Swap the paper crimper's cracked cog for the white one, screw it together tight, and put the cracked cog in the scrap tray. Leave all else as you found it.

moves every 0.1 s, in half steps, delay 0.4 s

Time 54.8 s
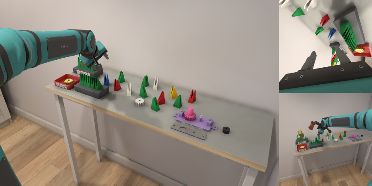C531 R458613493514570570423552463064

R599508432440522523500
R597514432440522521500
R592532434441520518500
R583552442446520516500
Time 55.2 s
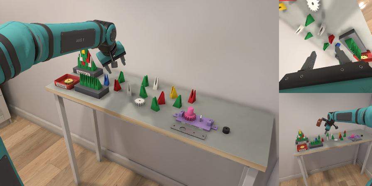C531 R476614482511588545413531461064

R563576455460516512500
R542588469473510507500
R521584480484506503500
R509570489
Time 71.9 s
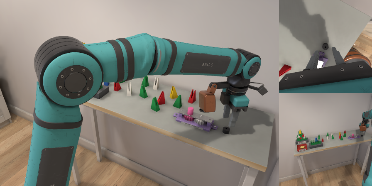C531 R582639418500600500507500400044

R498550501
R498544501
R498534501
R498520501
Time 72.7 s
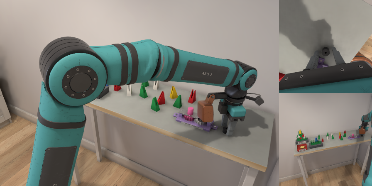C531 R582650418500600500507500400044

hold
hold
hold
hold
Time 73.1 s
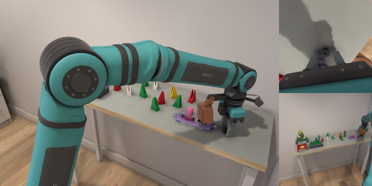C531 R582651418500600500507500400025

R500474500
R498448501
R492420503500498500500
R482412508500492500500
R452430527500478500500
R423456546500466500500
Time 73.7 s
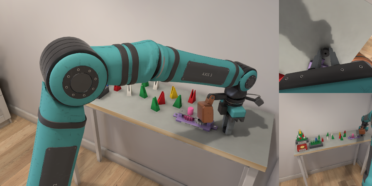C531 R582647418500600500507500400025

R401480557500456500500
R401492557500456500500
R420506545500464500500
R445516532500476500500
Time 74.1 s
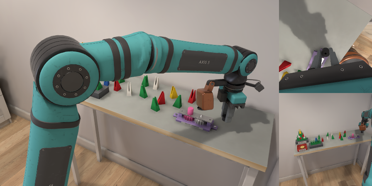C531 R575635422500600500518500402025

R472516516
R489506506501494502500
R496500499
hold
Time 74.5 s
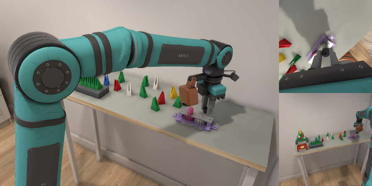C531 R561636430501600500539499408025

hold
R497504499
R499512498
R500518500
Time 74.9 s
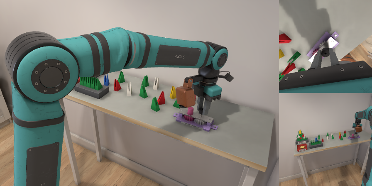C531 R560637431500600500542500409025

R500518500
R497514499
R497510499
hold
hold
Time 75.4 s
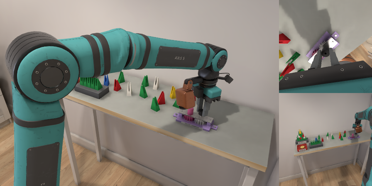C531 R560640431500600500542500409025

R497500499499546498500
R497500499499590498500
R497500499500626500500
R497500499500632500500
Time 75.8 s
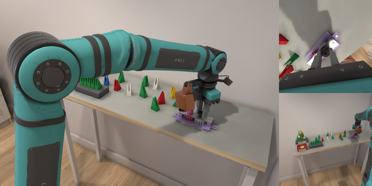C531 R560641431500600500542500409025

R497500499500634500500
R497500499500636500500
R497500499500636500500
R497500499500636500500
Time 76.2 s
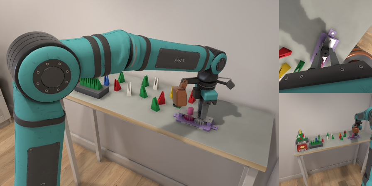C531 R560641431500600500492500400025

R498500501500634500500
R498500501500636500500
R498500501500636500500
R498500501500636500500
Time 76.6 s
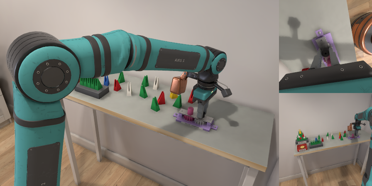C531 R560641431500600500423500437025

R500500500500636500500
R500500500500634500500
R500500500500636500500
R500500500500636500500
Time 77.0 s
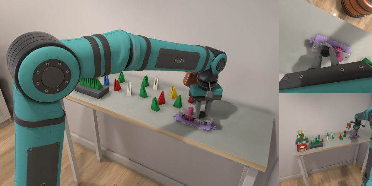C531 R560641431500600500401500512025

R500500500500636500500
R500500500500634500500
R500500500500634500500
R500500500500636500500
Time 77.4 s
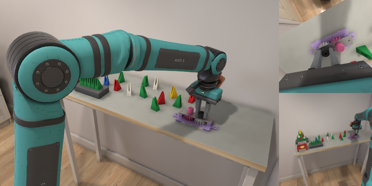C531 R560641431500600500440500580025

R500500500500636500500
R500500500500636500500
R500500500500636500500
R500500500500636500500
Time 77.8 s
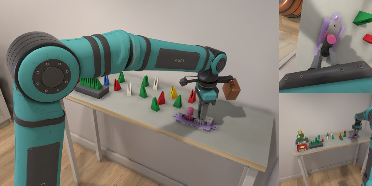C531 R560641431500600500516500599025

R499500498500636500500
R499500498500634500500
R499500498500634500500
R499500498500634500500
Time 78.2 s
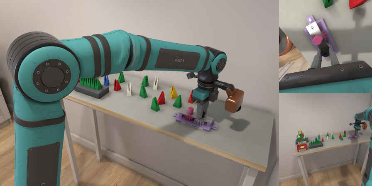C531 R560641431500600500583500556025

R499500498500636500500
R499500498500608500500
R499500498500564500500
hold
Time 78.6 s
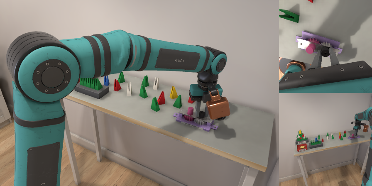C531 R560641431500600500598500480025

hold
R499500498500502500500
hold
R499500498500502500510
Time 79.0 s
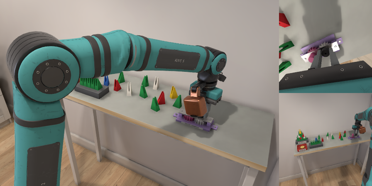C531 R560642431500600500572500430025

hold
hold
R497496499500490500500
R497496499500474500500
R497496499500442500500
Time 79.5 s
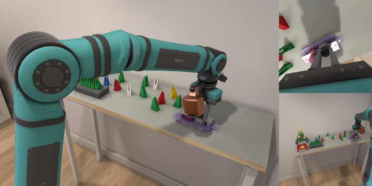C531 R560642431500600500570500429035

R498496501499406498500
R498496501499378498500
R498496501500366500500
R499498498500362500500
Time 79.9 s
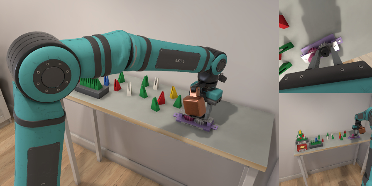C531 R560642431500600500576500435035

R499498498500362500500
R499498498500362500500
R497498499500362500500
R498498501500362500500
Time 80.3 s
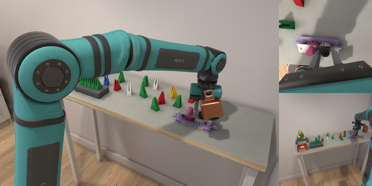C531 R560641431500600500600500500035

R497498499502362499500
R497496499502362499500
R497496499502362499500
R499496498500362500500
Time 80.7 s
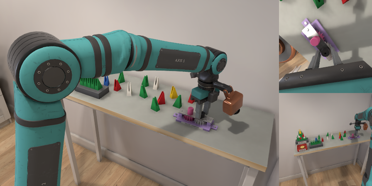C531 R560642431499600500567501574035

R500498500500362500500
R500498500500362500500
R498498501502362499500
R497498499502364499500
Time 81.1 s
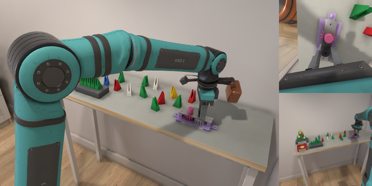C531 R560642431500600500490500600035

R497498499500364500500
R499498498500362500500
R499498498500362500500
R499498498501362502500
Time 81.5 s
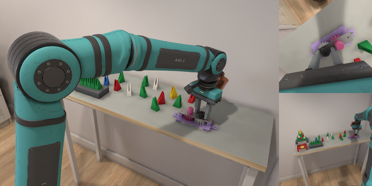C531 R560642431500600500420500560035

R497496499498362501500
R497498499498362501500
R498498501500362500500
R497498499501362502500
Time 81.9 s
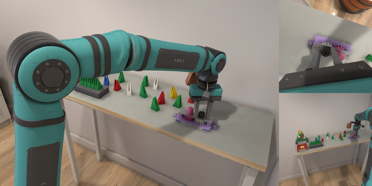C531 R560642431501600500402501482035

R500498500500362500500
R499498498500362500500
R499498498500364500500
R497496499498392501500
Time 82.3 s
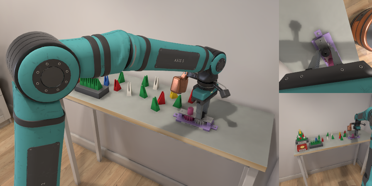C531 R560642431500600500447500415035

R498496501498436501500
hold
R498498501500494500478
hold
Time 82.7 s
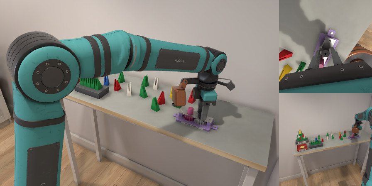C531 R560642431500600501526501403035

hold
hold
hold
hold
